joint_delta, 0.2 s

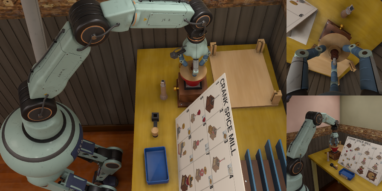R joints -25 25 76 -5 69 -70, 494 230 972, -1 0 -100, -11 99 0, 51, tips 0 -33 146, 29 17 146, -29 17 146. Torso joints 184. Base. Camera 484 -588 1925, -14 57 -81, 99 12 -8

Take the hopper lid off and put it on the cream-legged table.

R500502506500491500500t500500500i500501500m500500500
